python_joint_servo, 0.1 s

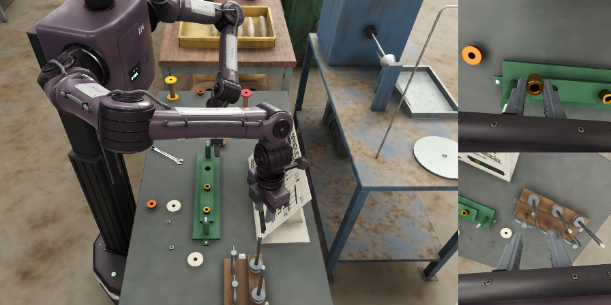R joints 110 35 -121 79 -75 19 -95, 569 -249 342, 0 -1 -100, 73 -68 0, 33. L joints 65 44 -111 110 -58 -30 -12, 314 163 90, 0 0 -100, 29 -96 0, 22. Torso joints 871. Base. Camera 621 -809 1124, -18 67 -72, 96 27 2
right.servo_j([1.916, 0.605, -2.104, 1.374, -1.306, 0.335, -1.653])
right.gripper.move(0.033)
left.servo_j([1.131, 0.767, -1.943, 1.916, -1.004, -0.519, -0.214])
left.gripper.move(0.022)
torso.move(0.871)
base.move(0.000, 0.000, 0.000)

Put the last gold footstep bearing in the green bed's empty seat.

right.servo_j([1.918, 0.605, -2.103, 1.374, -1.307, 0.335, -1.653])
left.servo_j([1.106, 0.675, -1.939, 1.919, -1.038, -0.560, -0.112])
left.gripper.move(0.000)
